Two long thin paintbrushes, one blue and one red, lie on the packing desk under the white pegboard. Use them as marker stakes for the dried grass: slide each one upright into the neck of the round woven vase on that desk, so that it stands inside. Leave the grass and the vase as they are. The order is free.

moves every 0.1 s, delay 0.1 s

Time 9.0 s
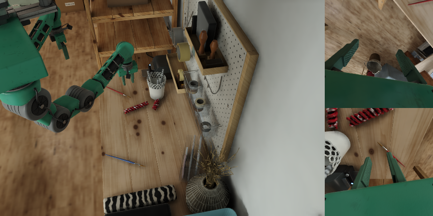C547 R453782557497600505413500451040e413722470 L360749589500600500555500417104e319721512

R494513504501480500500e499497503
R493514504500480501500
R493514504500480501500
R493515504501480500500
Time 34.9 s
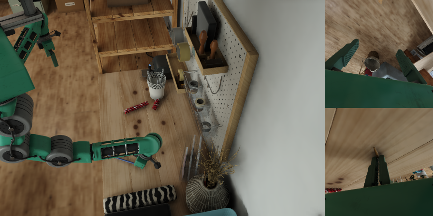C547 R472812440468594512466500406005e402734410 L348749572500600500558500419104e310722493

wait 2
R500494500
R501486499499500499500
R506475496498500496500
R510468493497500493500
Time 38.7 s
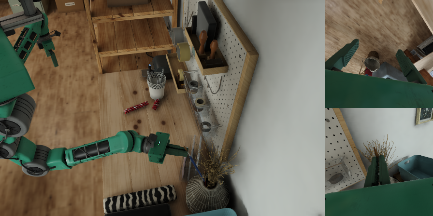C547 R531715394596493474474496404005e379743404 L348749572500600500558500419104e310722493

R501504498
R502506496501500500500
R505511496500500500500
R508515497499500501500
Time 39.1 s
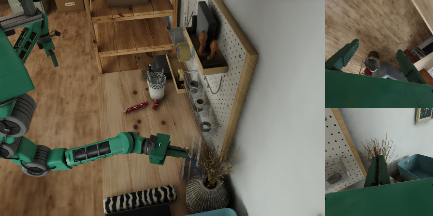C547 R532717393596493474473496404005e380744405 L348749572500600500558500419104e310722493

R512521500497500502500
R515523501495500503500
R516528501494500504500
R516529500495500504500
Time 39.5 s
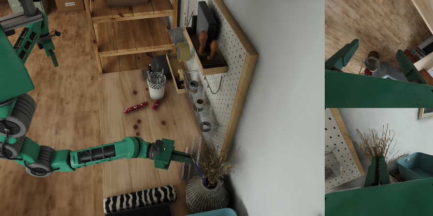C547 R538727393596495474474489404005e384745405 L348749572500600500558500419104e310722493

R515532498496500503500
R514532496497500503500
R513532493
R513532491501501503500
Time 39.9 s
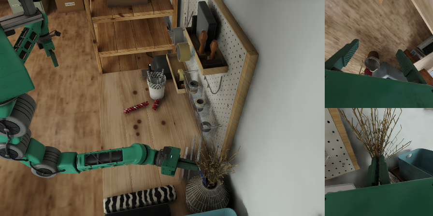C547 R544740391597498474474484405005e388747405 L348749572500600500558500419104e310722493

R512532490504501504500
R512530491506501505500
R510527492507501507500
R508524493507501509500
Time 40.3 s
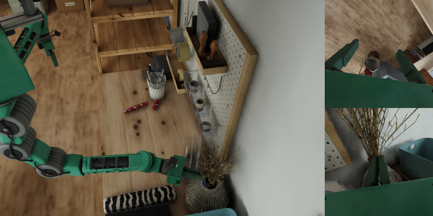C547 R549752388596506473474489404005e393747405 L348749572500600500558500419104e310722493

R505517495506501508500
R503512497505501506510
R501506500502500503508
R500502500
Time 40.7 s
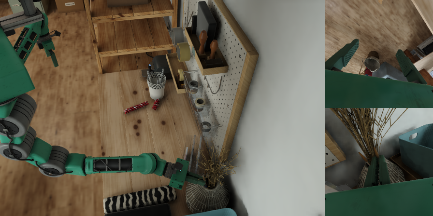C547 R550757386595516473474494404005e396745405 L349749572500600500558500419104e310722493

hold
hold
hold
hold
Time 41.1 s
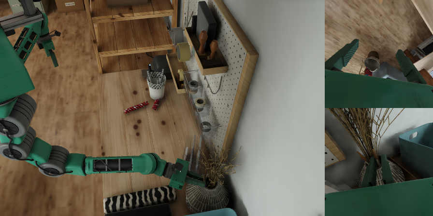C547 R550757386595516473474493404014e396745405 L348749572500600500558500419104e310722493

hold
R496499501
R491498502500500500540
R482495505500500500540
R474491508500500500540
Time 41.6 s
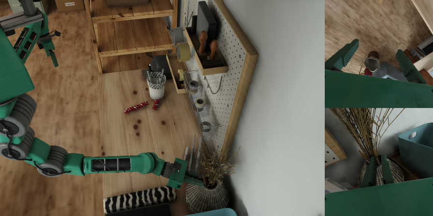C547 R547756387595516473474493404014e392745405 L349749572500600500558500419104e310722493

R466487510500500500540
R461484511500500500540
R458481512500500500540
R458481512500500500538
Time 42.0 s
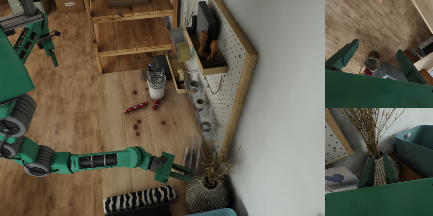C547 R531750392595516473474493404031e377744404 L348749572500600500558500419104e310722493

R460481511
R463482511
R472486508
R481491505
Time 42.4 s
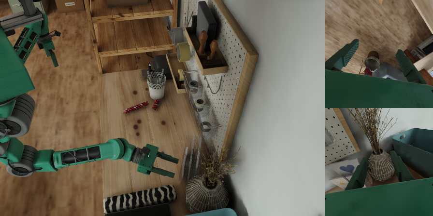C547 R516743396595517473474493404060e363741403 L348749572500600500558500419104e310722493

R491495503
hold
hold
R501500499
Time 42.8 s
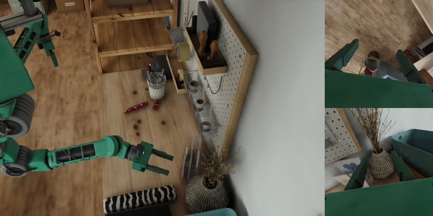C547 R514742397595516473474493404060e361740402 L349749572500600500558500419104e310722493

hold
hold
hold
hold
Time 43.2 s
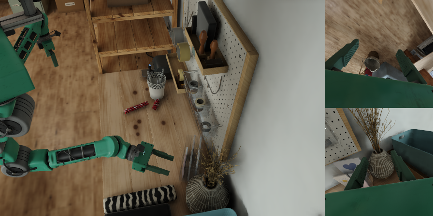C547 R514742397595516473474493404060e361740402 L348749572500600500558500419104e310722493

hold
hold
hold
hold
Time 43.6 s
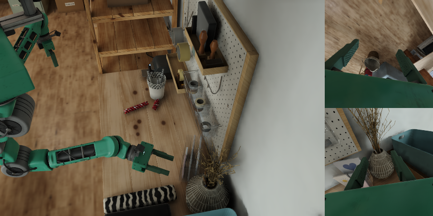C547 R514742397595516473474493404060e361740402 L348749572500600500558500419104e310722493

hold
hold
hold
hold
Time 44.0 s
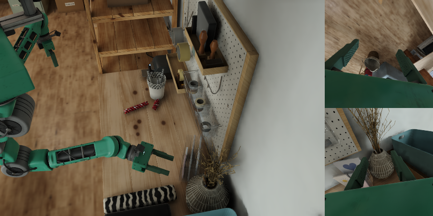C547 R514742397595516473474493404060e361740402 L348749572500600500558500419104e310722493

done
